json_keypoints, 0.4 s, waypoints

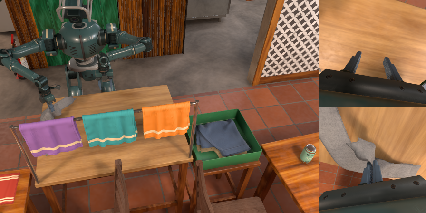R 478 -239 902, 13 8 -99, 81 57 15, 4. L 411 116 969, 14 -2 -99, 1 100 -2, 59. Base. Camera 1953 112 2242, -70 17 -69, 22 98 1
{"right": {"points": [461.7, -248.0, 1020.7, 468.0, -245.7, 900.3, 487.1, -232.2, 903.9]}, "left": {"points": [393.9, 118.1, 1087.9, 411.2, 155.7, 968.5, 410.2, 76.5, 969.7]}, "base": [0.0, 0.0, 0.000]}

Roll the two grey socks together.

{"right": {"points": [409.6, -245.5, 1010.1, 414.3, -243.9, 889.5, 434.6, -228.9, 893.2]}, "left": {"points": [394.0, 118.1, 1087.8, 411.3, 155.7, 968.4, 410.3, 76.5, 969.6]}, "base": [0.0, 0.1, 0.000]}
